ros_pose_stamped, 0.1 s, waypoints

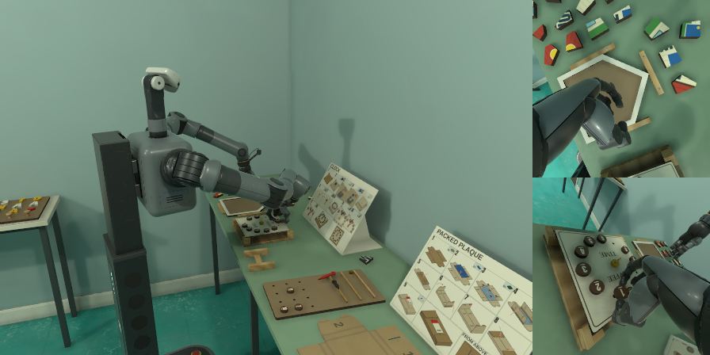R 561 49 56, 1 1 -100, -38 92 1, 14, tips 17 25 107, 26 66 107, 6 45 64, -14 43 57. L 601 355 108, 8 -70 -71, -8 -71 70, 14, tips 17 -25 107, 26 -68 109, 6 -44 74, -13 -40 67. Base. Camera -291 -1381 830, 46 83 -32, 87 -49 -2
right_pose: {position: {x: 0.5610, y: 0.0485, z: 0.0556}, orientation: {x: -0.195, y: 0.981, z: 0.006, w: 0.004}}
right_gripper: {position: 0.0141}
right_thumb: {thumb_x: 0.0166, thumb_y: 0.0248, thumb_z: 0.1067}
right_index: {index_x: 0.0257, index_y: 0.0658, index_z: 0.1075}
right_middle: {middle_x: 0.0056, middle_y: 0.0451, middle_z: 0.0637}
right_ring: {ring_x: -0.0136, ring_y: 0.0431, ring_z: 0.0566}
left_pose: {position: {x: 0.6012, y: 0.3548, z: 0.1076}, orientation: {x: 0.923, y: -0.024, z: 0.052, w: 0.380}}
left_gripper: {position: 0.0144}
left_thumb: {thumb_x: 0.0170, thumb_y: -0.0250, thumb_z: 0.1073}
left_index: {index_x: 0.0259, index_y: -0.0677, index_z: 0.1085}
left_middle: {middle_x: 0.0056, middle_y: -0.0441, middle_z: 0.0744}
left_ring: {ring_x: -0.0131, ring_y: -0.0402, ring_z: 0.0667}
base: {forward: 0.0000, left: 0.0000, turn_left: 0.000}

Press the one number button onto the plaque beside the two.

right_pose: {position: {x: 0.5609, y: 0.0485, z: 0.0580}, orientation: {x: -0.195, y: 0.981, z: 0.001, w: 0.008}}
right_gripper: {position: 0.0143}
right_thumb: {thumb_x: 0.0166, thumb_y: 0.0247, thumb_z: 0.1073}
right_index: {index_x: 0.0257, index_y: 0.0678, index_z: 0.1085}
right_middle: {middle_x: 0.0056, middle_y: 0.0441, middle_z: 0.0687}
right_ring: {ring_x: -0.0136, ring_y: 0.0411, ring_z: 0.0626}
left_pose: {position: {x: 0.6010, y: 0.3539, z: 0.1079}, orientation: {x: 0.923, y: -0.029, z: 0.051, w: 0.379}}
left_gripper: {position: 0.0141}
left_thumb: {thumb_x: 0.0169, thumb_y: -0.0250, thumb_z: 0.1073}
left_index: {index_x: 0.0256, index_y: -0.0670, index_z: 0.1085}
left_middle: {middle_x: 0.0056, middle_y: -0.0442, middle_z: 0.0740}
left_ring: {ring_x: -0.0131, ring_y: -0.0402, ring_z: 0.0669}
base: {forward: 0.0000, left: -0.0002, turn_left: 0.000}
